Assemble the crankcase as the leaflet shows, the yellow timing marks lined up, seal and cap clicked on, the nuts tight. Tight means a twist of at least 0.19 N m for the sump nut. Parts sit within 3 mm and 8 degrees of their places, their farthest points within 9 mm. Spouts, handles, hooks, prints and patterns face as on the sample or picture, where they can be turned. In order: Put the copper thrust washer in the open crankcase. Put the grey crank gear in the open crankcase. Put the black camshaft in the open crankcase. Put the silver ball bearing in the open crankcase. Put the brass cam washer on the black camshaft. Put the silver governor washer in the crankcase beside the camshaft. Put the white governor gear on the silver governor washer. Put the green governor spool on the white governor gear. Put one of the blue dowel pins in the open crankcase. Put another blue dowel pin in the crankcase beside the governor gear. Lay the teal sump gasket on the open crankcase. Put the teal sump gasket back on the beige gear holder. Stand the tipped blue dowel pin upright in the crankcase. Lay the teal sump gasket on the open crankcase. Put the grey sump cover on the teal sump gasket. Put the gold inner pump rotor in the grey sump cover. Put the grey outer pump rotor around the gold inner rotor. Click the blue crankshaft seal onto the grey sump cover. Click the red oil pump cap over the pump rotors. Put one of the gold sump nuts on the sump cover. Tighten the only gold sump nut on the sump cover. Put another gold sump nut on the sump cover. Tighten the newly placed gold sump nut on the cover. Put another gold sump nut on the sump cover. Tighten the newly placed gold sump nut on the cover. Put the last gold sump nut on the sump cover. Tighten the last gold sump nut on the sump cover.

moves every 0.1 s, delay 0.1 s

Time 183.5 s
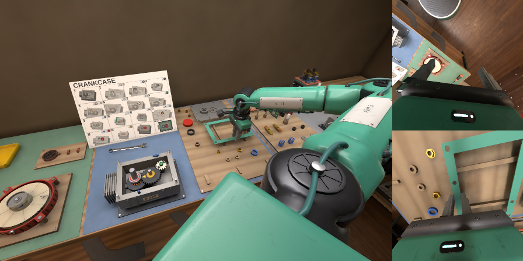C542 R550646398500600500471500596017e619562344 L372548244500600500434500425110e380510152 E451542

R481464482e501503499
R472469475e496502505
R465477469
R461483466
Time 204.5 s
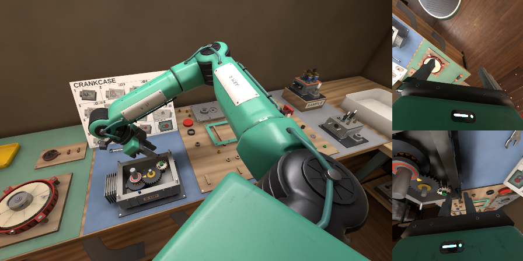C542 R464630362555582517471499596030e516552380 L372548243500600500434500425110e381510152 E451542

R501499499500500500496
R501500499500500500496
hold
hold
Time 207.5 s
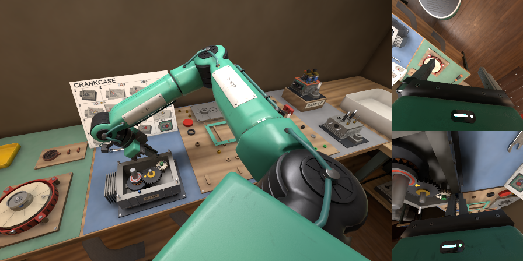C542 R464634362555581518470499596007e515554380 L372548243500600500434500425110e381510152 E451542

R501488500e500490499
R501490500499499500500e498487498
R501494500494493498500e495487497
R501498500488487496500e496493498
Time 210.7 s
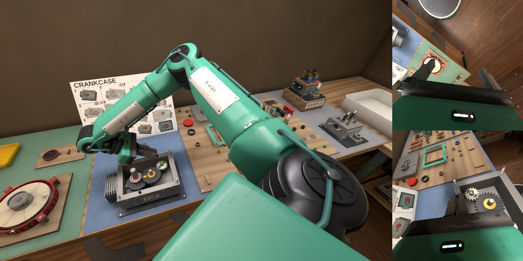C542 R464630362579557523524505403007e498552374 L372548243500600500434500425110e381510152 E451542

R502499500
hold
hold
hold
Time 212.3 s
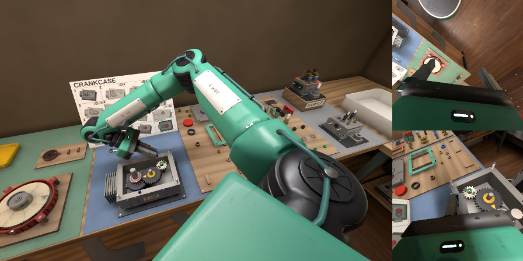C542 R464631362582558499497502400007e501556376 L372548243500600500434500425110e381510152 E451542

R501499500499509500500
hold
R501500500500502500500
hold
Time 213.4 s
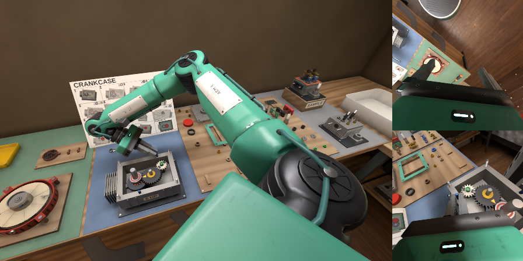C542 R464631362581558489486501401007e503557376 L372548243500600500434500425110e381510152 E451542

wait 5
R500500500
R500501500
R501502499
R501502499
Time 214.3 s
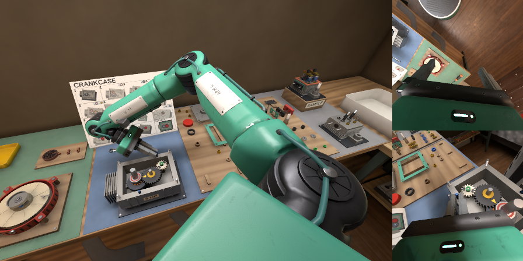C542 R464632363581558489486501401007e502557376 L372548243500600500434500425110e381510152 E451542

R501502500
R501503500
hold
hold
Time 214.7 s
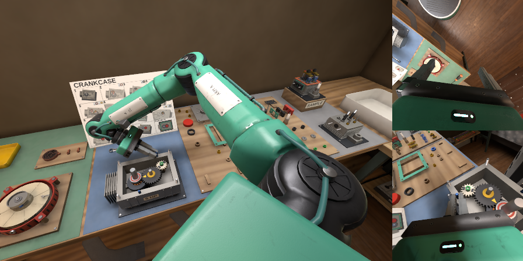C542 R464633363581557489486501401007e502558376 L372548243500600500434500425110e381510152 E451542

hold
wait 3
R501501500500500501511
R501500500
hold
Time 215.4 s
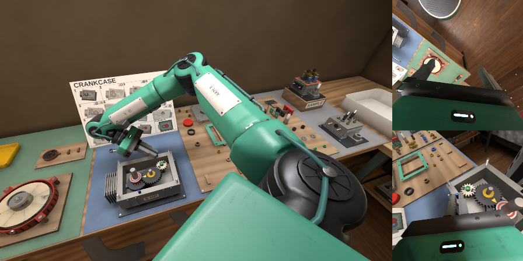C542 R464633363581557489486501401017e502558376 L372548243500600500434500425110e381510152 E451542

R502498499500500501500
R501497499500500504500
R501496500501500508500
R501495500502500513500
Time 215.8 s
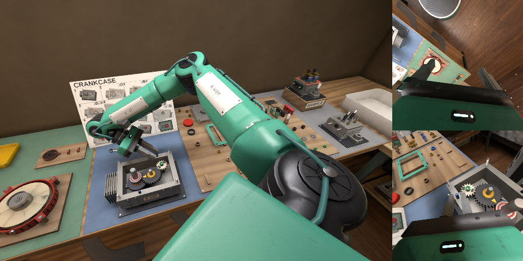C542 R464632362579560490486500401018e505556377 L372548243500600500434500425110e381510152 E451542

R502493500502500516500
R501492500502500518500
R501492500502500518500e529488507
R501493499503500518500e530488506
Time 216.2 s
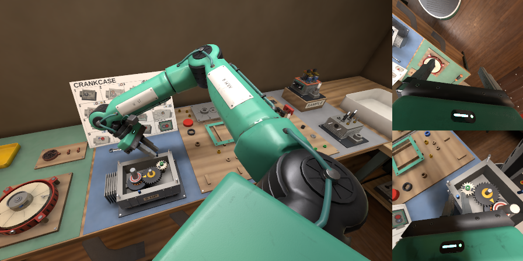C542 R464630362566575492487501401018e513553380 L372548243500600500434500425110e381510152 E451542

R501492499503501518500e530491505
R501493500504507515500
R501495500504513511500
R501498500505515509500
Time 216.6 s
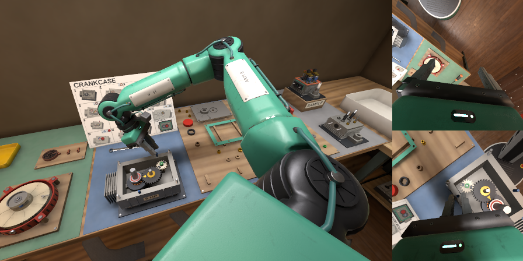C542 R464627362543590494480503402018e529548382 L372548243500600500434500425110e381510152 E451542

R501499500505515509500
R501499499505516509500
R502499499505516509500
R502500499505516509500
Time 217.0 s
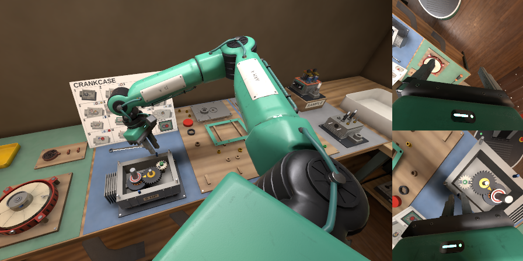C542 R464627362531595492461505408018e535549383 L372548243500600500434500425110e381510152 E451542

R501500499505516509500e517498500
R501500500505516509500
R501500500505515509500
R501501499505515509500
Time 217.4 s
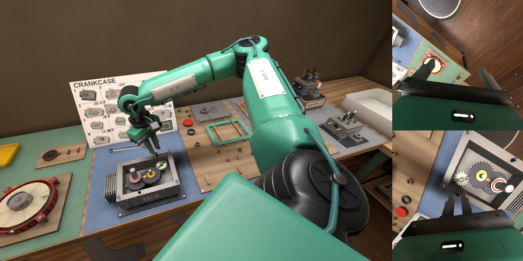C542 R464627362515599494438505422018e545549383 L372548244500600500434500425110e381510152 E451542

R501501499505514508500
R501501499504512507500
R501501500503510506500
R501500499502507504500
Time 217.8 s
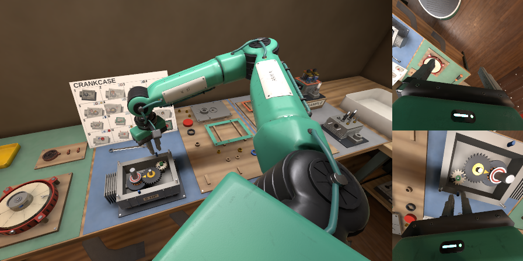C542 R464628362503600499424502435018e551550382 L372548244500600500434500425110e380510152 E451542

R501500500501504502500
hold
hold
R501499499
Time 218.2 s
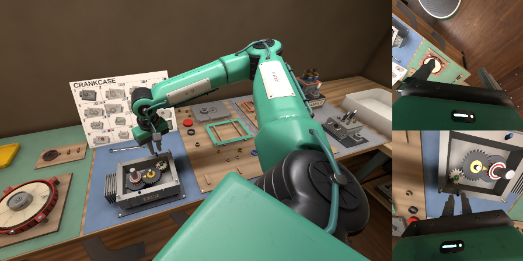C542 R464628362501600500420501440018e552550382 L372548244500600500434500425110e381510152 E451542

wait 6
R501499499501500501482
hold
R501499500500500500500
hold
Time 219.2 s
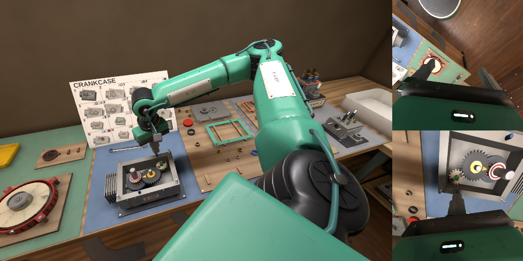C542 R465628362500600501420501439000e552550382 L372548244500600500434500425110e380510152 E451542

R500501499
R500502499
R501504499
R501505499
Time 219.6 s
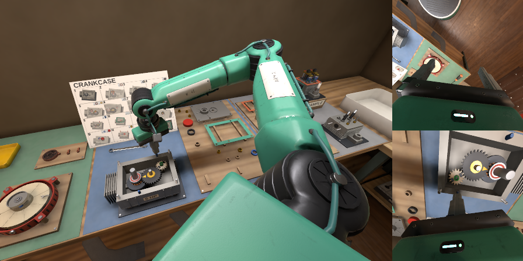C542 R464629362501600501420501439000e552550382 L372548244500600500434500425110e381510152 E451542

R501507499
R501508500
R501510500
hold
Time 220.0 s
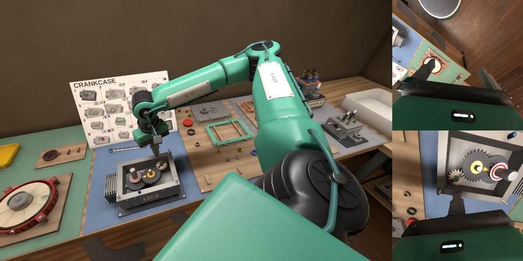C542 R464631363500600501420501439000e551551383 L372548244500600500434500425110e380510153 E451542

hold
hold
hold
R503509500
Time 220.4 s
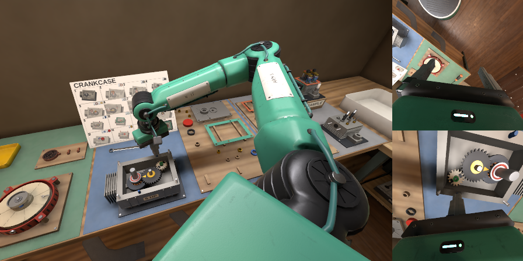C542 R464631363500600501421501439000e551552383 L372548244500600500434500425110e380510153 E451542

R504513500
R504515500
R503516500e497503501
R503512500e495500500
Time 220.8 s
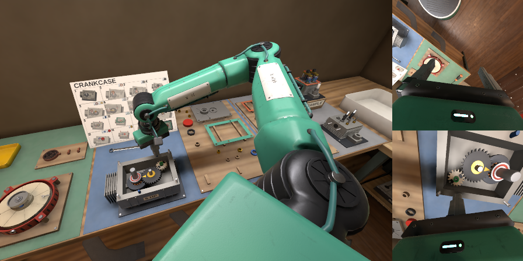C542 R464632363499600501421500439000e551552384 L372548244500600501434500425110e380510153 E451542

R503507500e497499500
R503503500e499500500
R503499500e500500500
R503498499
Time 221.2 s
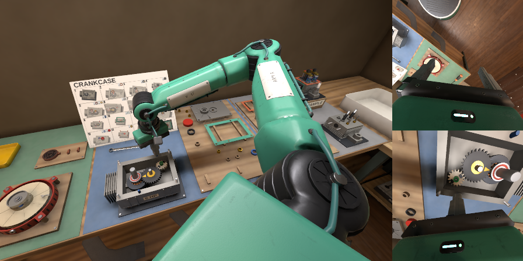C542 R464632363500600501421501439000e551550383 L372548244500600500434500425110e380510153 E451542

hold
hold
hold
hold
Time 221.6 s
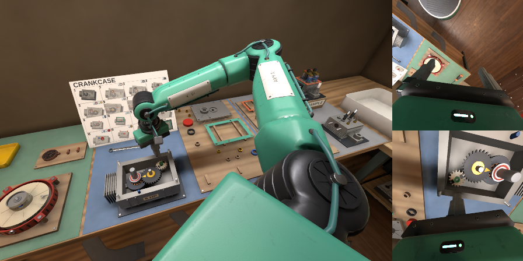C542 R465631362500600501420501439000e552550382 L372547244500600500434500425110e381510152 E451542

hold
R500495500500500500526
R500492500
R500493499
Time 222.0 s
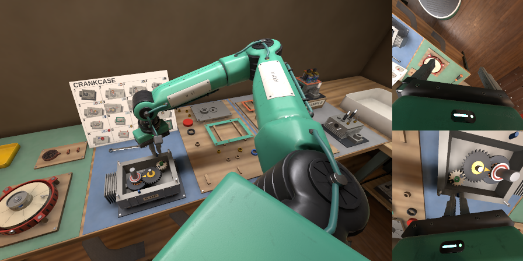C542 R465630362501600501420501439021e552550382 L372548244500600500434500425110e381510152 E451542

R500497499
hold
R501499500
hold
hold
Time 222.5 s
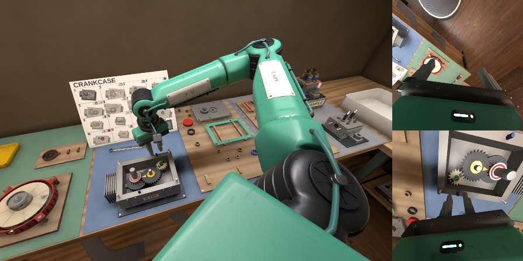C542 R465629362501600501420501439026e552549382 L372548244500600500434500425110e381510152 E451542

R504492501500502500508
R508485503500505500500
R516483505500510500500
R522487508500515500500
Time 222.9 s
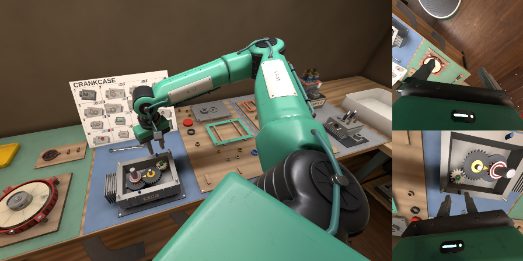C542 R467625363501600501418501443034e557549381 L372548244500600500434500425110e381510152 E451542

R528494511500518500500
R531500513500519501500
R533505514500520500500
R533506513500520500500
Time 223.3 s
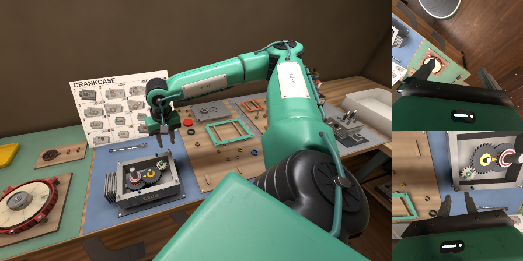C542 R476623367500600500407500463034e567551379 L372548244500600500434500425110e381510152 E451542

R532507513500520500500e532506489
R531508513500519500500
R531508512500519500500
R532509512500520500500
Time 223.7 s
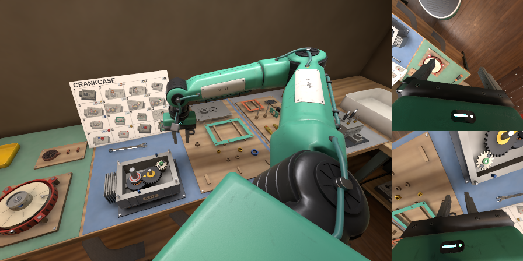C542 R491627374500600500400500495034e585556373 L372547244500600500434500425110e380510152 E451542

R532509513500520500500
R531508513500519500500
R531508513501519500500
R531508513501519499500
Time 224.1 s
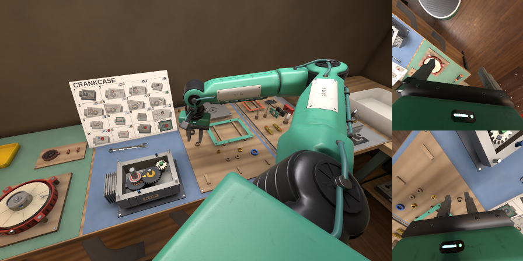C542 R504631379500600500403500523034e597561366 L372547244500600500434500425110e380510152 E451542

R532508513500520499500
R532508513500520500500
R532508512500520500500
R531508512500519500500
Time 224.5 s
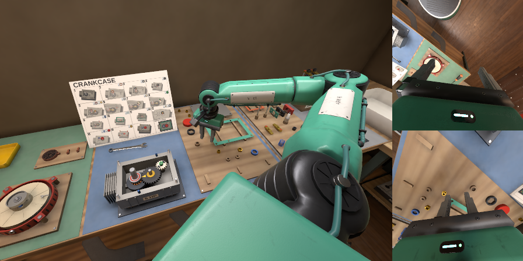C542 R518635385500600500413500550034e607565358 L372547244500600500434500425110e380510152 E451542

R531508513500519500500
R531509513500520500500
R531508512501520500500
R532508513501520500500
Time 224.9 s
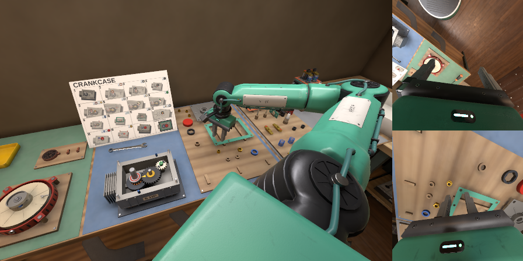C542 R531639390500600500431500573034e614568350 L372547244500600500434500425110e380510152 E451542

R532508513500519500500e514507483
R531508512500519500500e511508485
R530508512500519500500e510507486
R529507511500518500500e509506487
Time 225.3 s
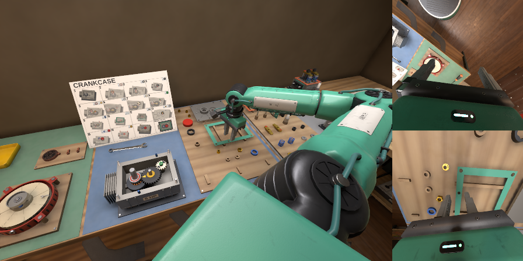C542 R542642395500600500451500587034e619571345 L372548244500600500434500425110e380510152 E451542

R521505508500513500500
R513503505501508500500
R506501502501504499500
hold
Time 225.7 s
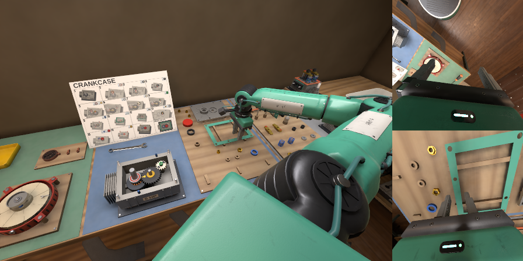C542 R552645399500600500470500595034e622572340 L372548244500600500434500425110e380510152 E451542

R500498499500500500500
hold
hold
hold
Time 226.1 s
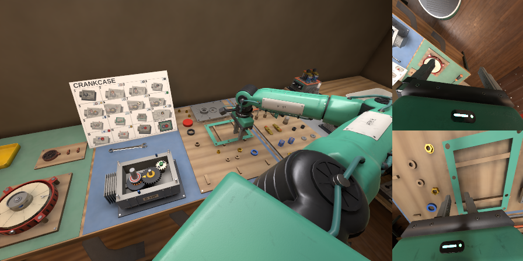C542 R552645399500600500471500596034e622572340 L372548244500600500434500425110e380510152 E451542

hold
R499499498
hold
R499499498
hold
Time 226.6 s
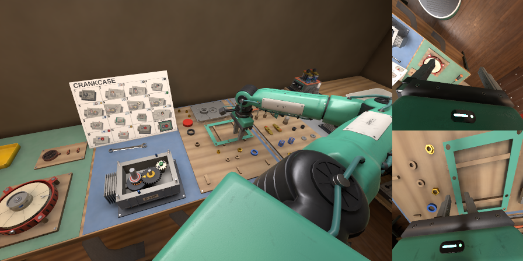C542 R552645399500600500471500596034e622572340 L372548244500600500434500425110e380510152 E451542

hold
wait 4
R498505498
R496512498
R497513498
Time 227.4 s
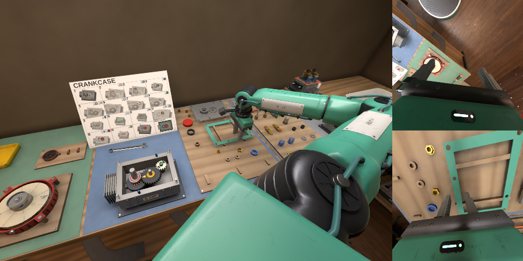C542 R551647399500600500471500596034e621572342 L372548244500600500434500425110e380510152 E451542

R498510499
hold
hold
hold
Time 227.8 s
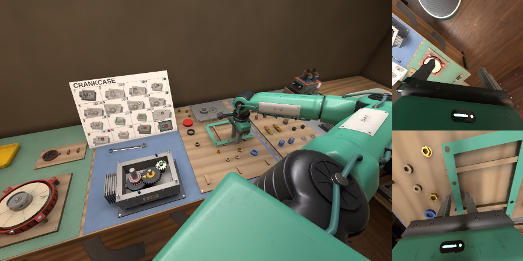C542 R550651399500600500471500596034e620571342 L372548244500600500434500425110e380510152 E451542

hold
R500499499500500500496
hold
R501499499500500500496
R501499499500500500496
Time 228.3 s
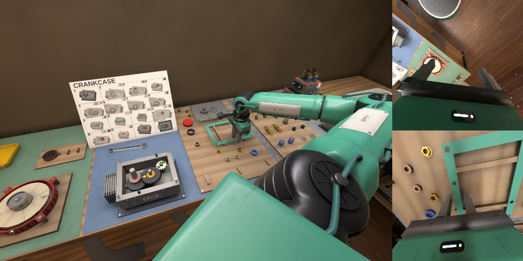C542 R550651399500600500471500596030e620571342 L372548244500600500434500425110e380510152 E451542

hold
R500499499500500500496
hold
R500499499500500500496
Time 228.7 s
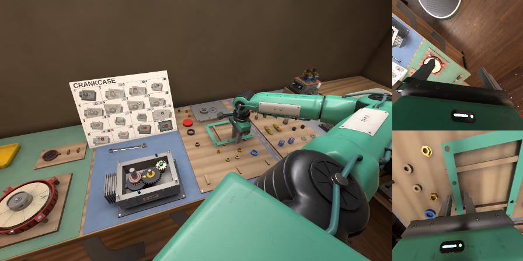C542 R550651399500600500471500596026e620571343 L372548244500600500434500425110e380510152 E451542

hold
R500499499500500500496
hold
R500499499501500500496
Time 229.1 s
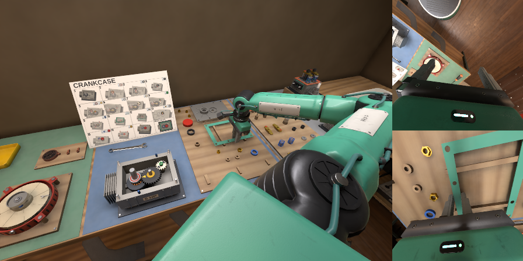C542 R550651399500600500471500596018e620571343 L372548244500600500434500425110e380510152 E451542

hold
R501499498500500500496
R501499498500500500505
hold
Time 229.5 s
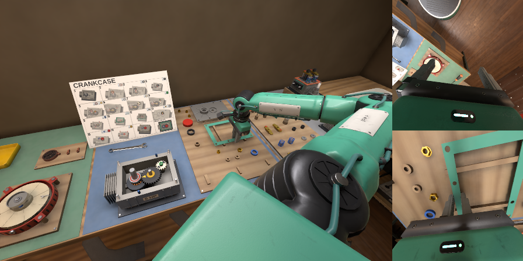C542 R550651399500600500471500596017e620571342 L372548244500600500434500425110e380510152 E451542

hold
R499491498
R497482497e501504498
R494471494e502503497
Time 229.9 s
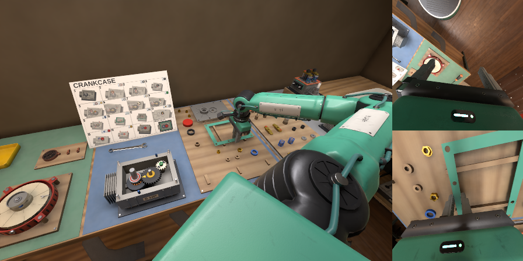C542 R550649398500600500471500596017e621572341 L372548244500600500434500425110e380510152 E451542

R490464490e501503498
R481464482e497502503
R472468474
R465476469
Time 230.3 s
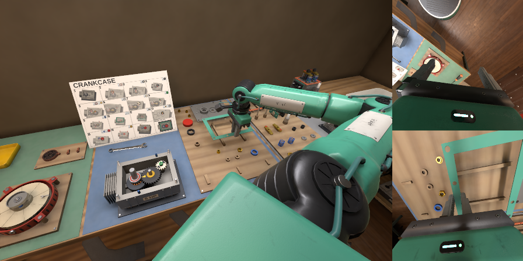C542 R544635393500600501471499596017e620573342 L372548244500600500434500425110e380510152 E451542

R461484465
R460489465
R460491464
R460492464
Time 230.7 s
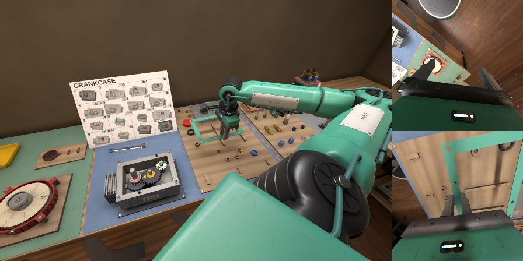C542 R528629380500600501471499596017e614568350 L372548244500600500434500425110e380510152 E451542

R459492464
R459492464
R459492464
R460492464
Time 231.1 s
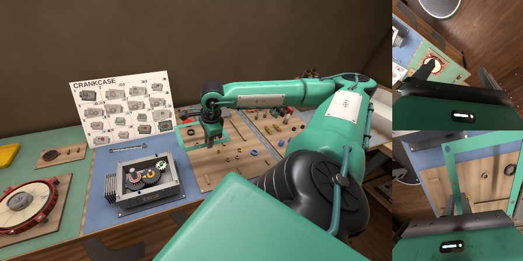C542 R510626365500600501471499596017e600562363 L372548244500600500434500425110e380510152 E451542

R460492464e451479531 Le500500501
R460492464
R460492465
R460493464
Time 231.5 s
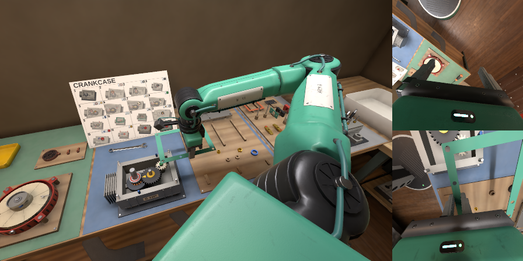C542 R493623351500600501471499596017e579554376 L372548244500600500434500425110e380510152 E451542

R460493464e434479518
R460495464
R461497465
R466500469
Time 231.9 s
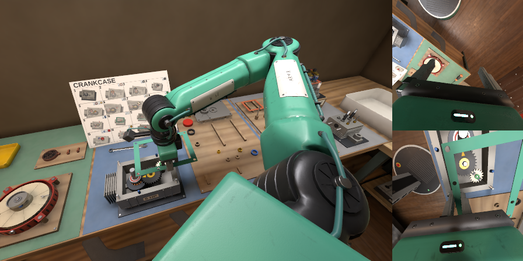C542 R476621336500600501471499596017e551546382 L372548244500600500434500425110e381510152 E451542

R473503475
R482503484
R491502491e482497499
R497501496
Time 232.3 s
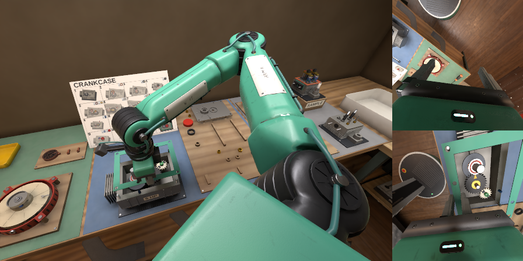C542 R466622327500600501471499596017e536545382 L372548244500600500434500425110e381510152 E451542

hold
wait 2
R501499500
hold
R502499501
